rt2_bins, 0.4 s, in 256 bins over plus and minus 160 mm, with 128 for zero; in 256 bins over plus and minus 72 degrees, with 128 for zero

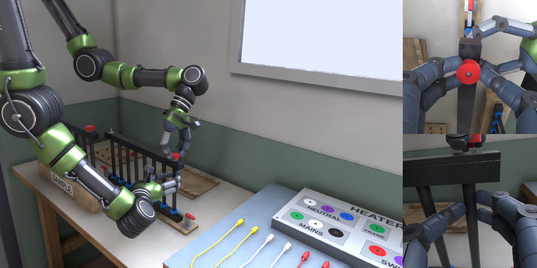R 450 -125 175, 82 57 0, 57 -82 0, 8, tips 0 -12 145, 12 13 146, -12 13 146. L 455 -123 252, -4 4 -100, -88 -47 1, 16, tips 0 18 145, 12 -17 145, -12 -15 146. Base. Camera 233 -933 619, 34 88 -34, 94 -34 3

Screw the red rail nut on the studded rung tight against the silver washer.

0 128 128 128 128 128 128 255 128 128 128 128 128 128 128 128 128 128 129 129 129 126 144 215 128 141 132 128 117 131 128 116 132 128 128 128
